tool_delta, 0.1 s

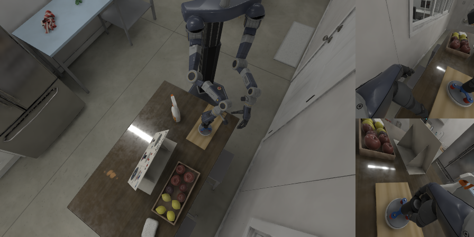R 134 1293 506, 0 100 -2, -97 0 -24, 16, tips 14 25 123, 20 69 125, 7 45 63, -10 43 56, -22 42 51. L 346 1291 530, -61 79 -8, -30 -13 94, 96, tips 15 12 123, 21 -106 124, 4 -106 125, -13 -107 122, -28 -104 102. Base. Camera 1425, -5 92 39, 100 6 0

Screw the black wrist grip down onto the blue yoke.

R500500502500499500485t503515496i499484495m500500500r500500501l500500500 L500498501500500500500t500500500i500500500m500500500r500500500 B500500500
